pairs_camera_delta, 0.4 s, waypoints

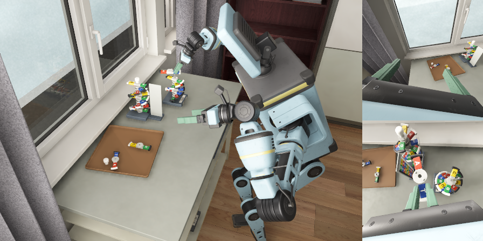R -27 -281 1785, -50 68 54, 3 -61 79, 17. L 26 -15 1113, -89 6 46, 43 -23 87, 110. Base. Camera 1140, 0 -79 -61

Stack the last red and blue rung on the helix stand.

R: position x=+25 y=-47 z=+101 rotation rx=+0.3 ry=-0.5 rz=-1.0 grip=-17 | L: position x=+0 y=+0 z=+0 rotation rx=+0.0 ry=+0.0 rz=+0.0 | base forward=+0 left=+0 turn_left=+0.0
